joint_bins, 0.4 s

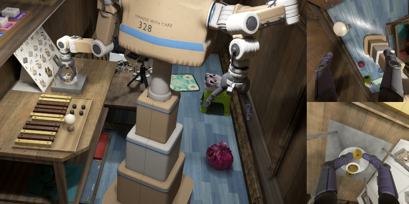R joints -2 6 100 78 -10 -83 -38, -22 -599 66, 1 -1 -100, 62 -79 1, 22, tips 0 -20 145, 0 18 145. L joints 129 45 -125 92 -84 26 -140, 399 394 468, 0 0 -100, 0 -100 0, 126, tips 0 75 146, 0 -74 147. Torso joints 734. Base. Camera 1339 477 1113, -77 -29 -57, -40 91 7

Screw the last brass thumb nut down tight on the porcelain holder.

124 129 128 125 105 129 103 13 128 128 128 128 126 128 127 127 128 127 128 128 127 255 128 128 128 128 128 128 128 128 128 128
